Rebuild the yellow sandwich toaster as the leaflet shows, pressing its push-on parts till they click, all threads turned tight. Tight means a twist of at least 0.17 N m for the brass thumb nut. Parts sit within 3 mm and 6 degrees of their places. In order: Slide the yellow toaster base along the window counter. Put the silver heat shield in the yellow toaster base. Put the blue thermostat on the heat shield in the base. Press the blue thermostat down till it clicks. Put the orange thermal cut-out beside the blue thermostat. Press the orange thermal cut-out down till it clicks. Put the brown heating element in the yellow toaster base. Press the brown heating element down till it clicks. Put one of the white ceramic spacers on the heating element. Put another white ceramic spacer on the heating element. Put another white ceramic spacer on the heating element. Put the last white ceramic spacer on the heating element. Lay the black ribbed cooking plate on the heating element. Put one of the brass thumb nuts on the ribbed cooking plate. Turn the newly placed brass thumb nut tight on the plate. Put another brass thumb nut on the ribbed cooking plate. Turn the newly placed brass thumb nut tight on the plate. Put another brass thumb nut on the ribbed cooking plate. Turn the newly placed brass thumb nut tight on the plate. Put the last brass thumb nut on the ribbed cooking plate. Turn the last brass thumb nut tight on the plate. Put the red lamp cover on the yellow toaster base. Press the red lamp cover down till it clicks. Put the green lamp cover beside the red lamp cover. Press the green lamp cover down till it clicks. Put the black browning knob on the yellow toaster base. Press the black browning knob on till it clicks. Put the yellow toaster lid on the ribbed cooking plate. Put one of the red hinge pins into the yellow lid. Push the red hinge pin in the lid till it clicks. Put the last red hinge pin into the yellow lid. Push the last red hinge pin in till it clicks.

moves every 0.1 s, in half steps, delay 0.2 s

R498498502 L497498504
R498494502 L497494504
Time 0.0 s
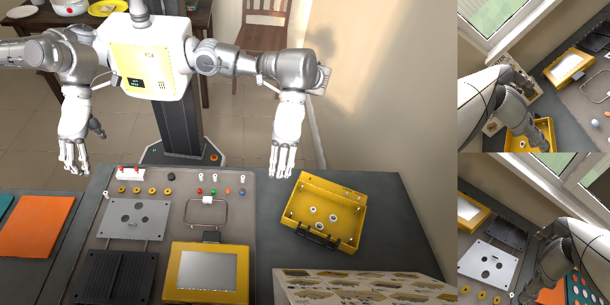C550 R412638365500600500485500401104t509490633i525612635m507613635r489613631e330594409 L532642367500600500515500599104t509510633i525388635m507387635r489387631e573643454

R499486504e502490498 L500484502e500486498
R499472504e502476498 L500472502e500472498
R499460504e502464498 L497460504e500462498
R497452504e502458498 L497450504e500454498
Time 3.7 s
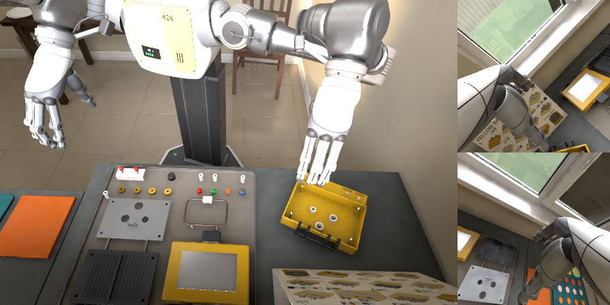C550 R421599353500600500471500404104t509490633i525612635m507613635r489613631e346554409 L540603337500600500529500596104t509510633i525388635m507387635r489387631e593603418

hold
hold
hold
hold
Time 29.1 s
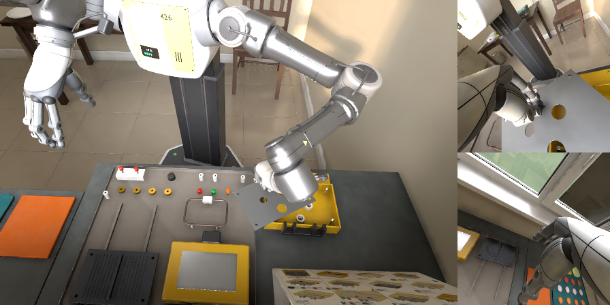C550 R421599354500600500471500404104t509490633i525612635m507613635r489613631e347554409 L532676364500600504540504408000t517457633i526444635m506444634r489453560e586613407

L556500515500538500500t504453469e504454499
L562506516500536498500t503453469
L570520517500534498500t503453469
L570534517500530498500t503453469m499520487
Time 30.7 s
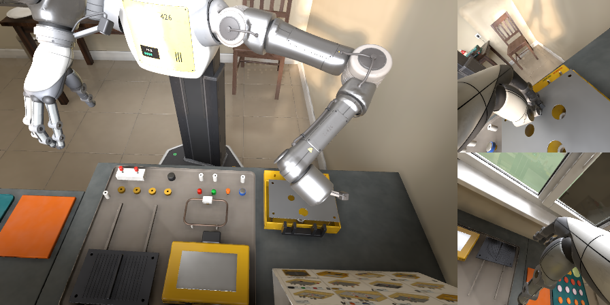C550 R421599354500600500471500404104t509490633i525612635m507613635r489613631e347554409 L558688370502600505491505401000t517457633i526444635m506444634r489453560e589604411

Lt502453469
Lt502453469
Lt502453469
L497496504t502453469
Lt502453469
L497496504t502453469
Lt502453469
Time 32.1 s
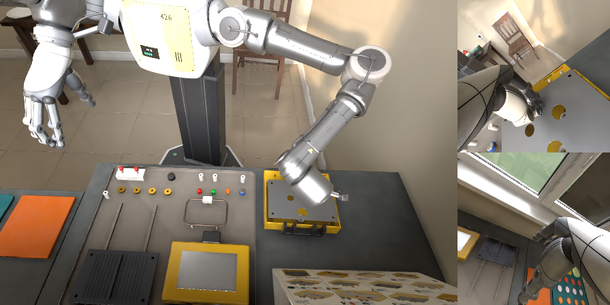C550 R421599354500600500471500404104t509490633i525612635m507613635r489613631e347554409 L558689370502600505491505401000t517457633i526444635m506444634r489453560e589605411

L500502502t501453469
L500502502t501453469
L497504504498498500500t501453469
L497502504t501453469
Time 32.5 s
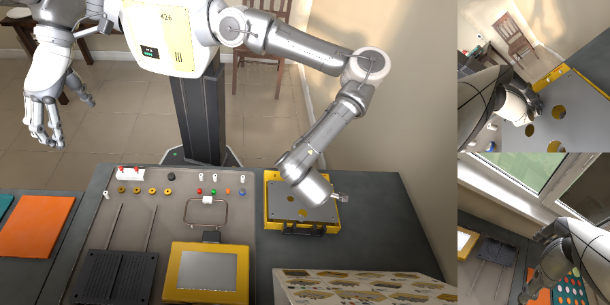C550 R421599354500600500471500404104t509490633i525612635m507613635r489613631e347554409 L558689370502600505491505401000t517457633i526444635m506444634r489453560e589605410

Lt501453469
L500498502t501454469
Lt501454470
Lt501454470
L497502504t501454470
L497512504t501454470
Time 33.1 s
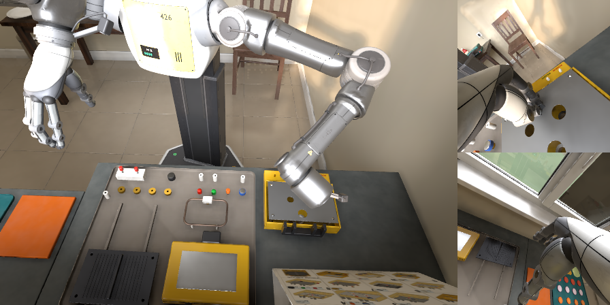C550 R421599354500600500471500404104t509490633i525612635m507613635r489613631e346554409 L558690370502600505492505400000t517457633i526444635m506444634r489453560e589606411

L500520502t500454470
L500522502t500454470
L499524504t500453469
L499522504t500453469
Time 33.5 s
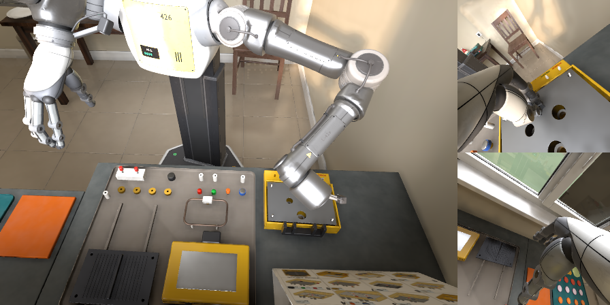C550 R421598354500600500471500404104t509490633i525612635m507613635r489613631e347554409 L558694370502600505492505400000t517457633i526444635m506444634r489453560e589609410

L500520502t500453470
L500520502t500453470
L498516502t500453470
Lt500453470
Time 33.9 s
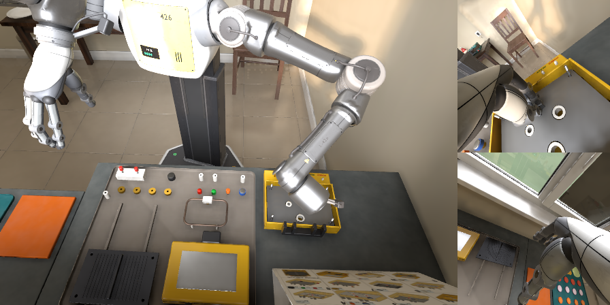C550 R421599354500600500471500404104t509490633i525612635m507613635r489613631e347554409 L558699370502600505492505400000t517457633i526444635m506444634r489453560e588612410

Lt500453470
Lt500453470
Lt500453470
L499498504t498474488i496515493m500510494
Lt500501500i500501500m500501500
Li499499500m499500500
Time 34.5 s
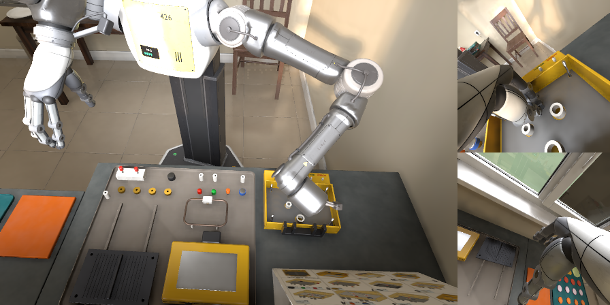C550 R421599354500600500471500404104t509490633i525612635m507613635r489613631e347554409 L558701370502600505492505400000t517457633i526444635m506444634r489453560e588614410

Lm499499500
Lt500499499i499499499
Li500499500m500499500
Lt500503500i500495500m500495500
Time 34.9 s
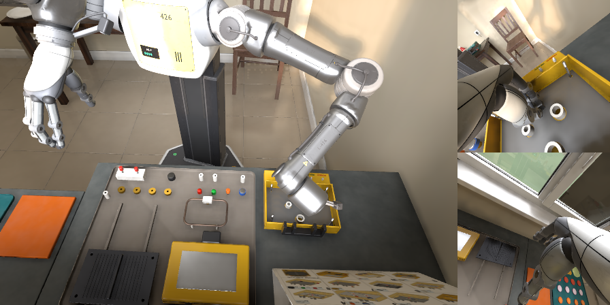C550 R421598354500600500471500404104t509490633i525612635m507613635r489613631e347554409 L558701370502600504492505400001t517460634i526443636m506443635r489453560e588614410

Lt499508500i500489500m500489500r500502505
Lt498509501i500491500r500503507
Lt499509501i500495500m501495501r500503507
Lr500501506
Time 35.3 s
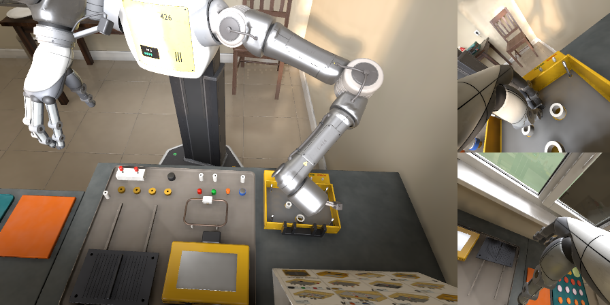C550 R421599354500600500471500404104t509490633i525612635m507613635r489613631e347554409 L558701370502600504492505400012t516464633i526435635m506435634r489455563e588614410

hold
L500500502m500499501
Lr500500501
Lt500502501
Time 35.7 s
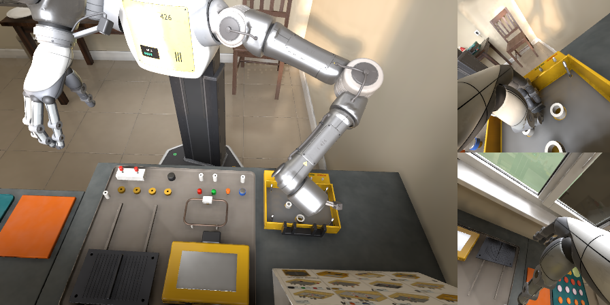C550 R421598354500600500471500404104t509490633i525612635m507613635r489613631e347554409 L558701370502600504492505400019t515468634i526433635m507433636r489456571e588614410

Lm500499500
hold
L498488502t500501501
L495466503
L487440504t500498500
L473418506500498500500t501497500m500501500
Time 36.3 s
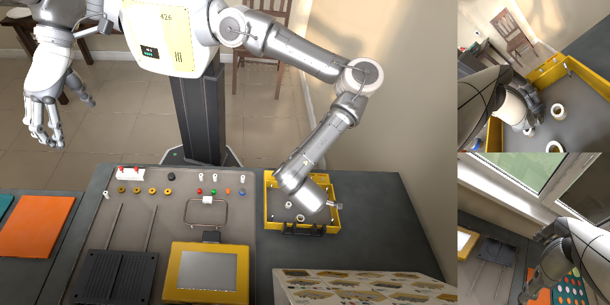C550 R421599354500600500471500404104t509490633i525612635m507613635r489613631e347554409 L558698370502600504492504400021t515469635i526433635m507432636r489456571e588611410

L452414509500496502500t500501500i500496500m500497500
L431424512498494502500t499505500i500493500m500493500
L413448513498492502500t499506499i500493500
L399476513498492502500
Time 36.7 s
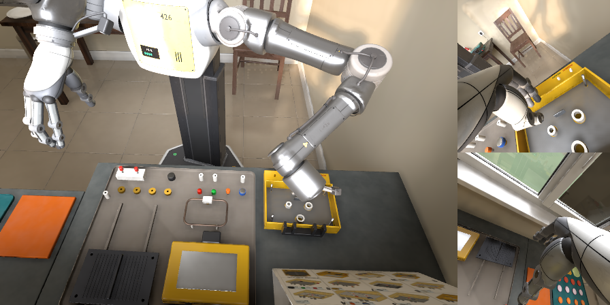C550 R421598354500600500471500404104t509490633i525612635m507613635r489613631e346554409 L550683371502600503493503400021t515468635i526431635m507431636r489456571e589604410

L393496514498492502500
L390504516498492502500t500501500
L396520517497494504500
L409542514497494504500
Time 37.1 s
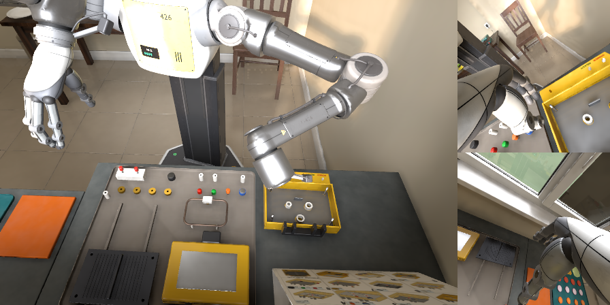C550 R421599354500600500471500404104t509490633i525612635m507613635r489613631e347554409 L526679374502600501500501400032t515473634i526425635m507425636r489456571e584610403

L431556512
L461556506
L483540506500498502500
L495516503
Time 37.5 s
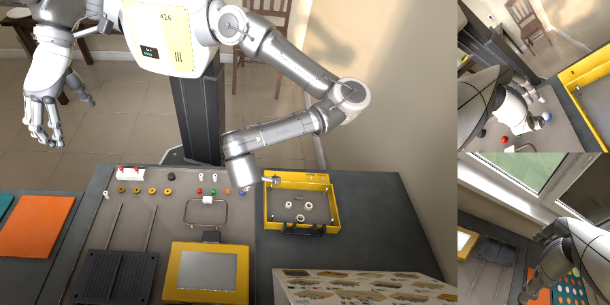C550 R421599354500600500471500404104t509490633i525612635m507613635r489613631e347554409 L512690376500600500502500400033t515474634i526425635m507425636r489456571e577623398

hold
L500498502498500500500
hold
hold
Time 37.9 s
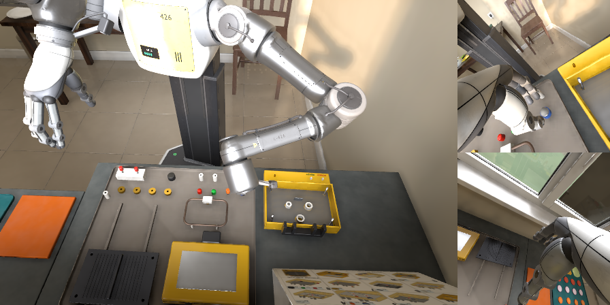C550 R421598354500600500471500404104t509490633i525612635m507613635r489613631e347554409 L511692376500600500503500400033t515474634i526425635m507425636r489456571e577625399

L499510504
L499524504
L499532504
L499532504
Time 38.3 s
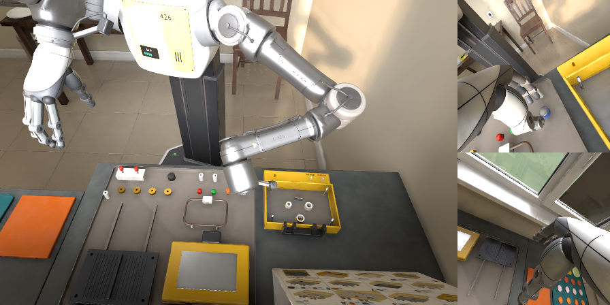C550 R421599354500600500471500404104t509490633i525612635m507613635r489613631e347554409 L511694376500600500503500400033t515474634i526425635m507425636r489456571e577625399

L499528504
L499522504
L499512504
hold
